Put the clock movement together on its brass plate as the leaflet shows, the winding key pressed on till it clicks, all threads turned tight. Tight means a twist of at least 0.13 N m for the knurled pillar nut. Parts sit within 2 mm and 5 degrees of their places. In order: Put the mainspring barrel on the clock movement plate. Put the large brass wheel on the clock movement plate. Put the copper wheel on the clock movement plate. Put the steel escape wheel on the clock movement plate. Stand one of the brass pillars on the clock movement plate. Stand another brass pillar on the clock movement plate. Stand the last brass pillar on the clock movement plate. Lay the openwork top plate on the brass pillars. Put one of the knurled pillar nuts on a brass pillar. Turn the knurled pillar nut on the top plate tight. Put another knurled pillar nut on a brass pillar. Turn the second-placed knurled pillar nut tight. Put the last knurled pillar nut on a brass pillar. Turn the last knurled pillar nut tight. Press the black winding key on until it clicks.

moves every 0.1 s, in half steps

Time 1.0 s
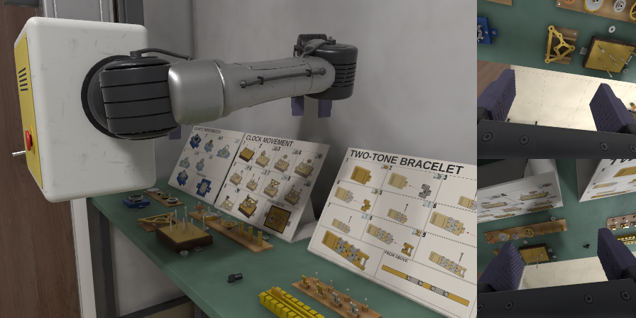C510 R549518519500600500554500416094e543491440 L442536561500600500554500416094e362503573

hold
B495500500
B482500500
B466500500
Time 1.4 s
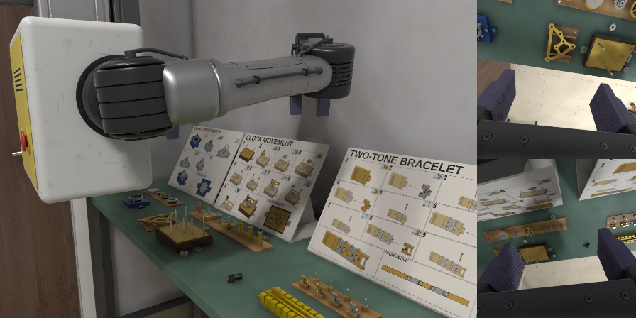C510 R546518517500600500554500416094e540491439 L439536560500600500554500416094e360503572

B454499500
B449499500
B453500500
B465500500
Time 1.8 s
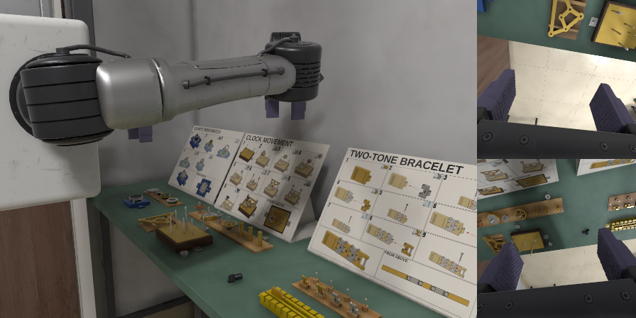C510 R528519505500600500554500416094e523491428 L421537547500600500554500416094e343503561

B483500500
hold
hold
hold
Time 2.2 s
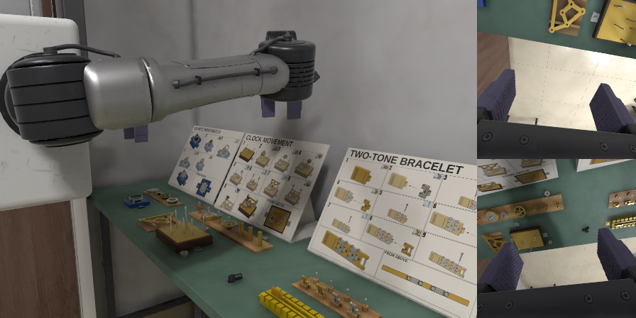C510 R527518505500600500554500416094e520491425 L420536547500600500554500416094e339503558

hold
hold
hold
R501486502e497484497 L513510502500504500460
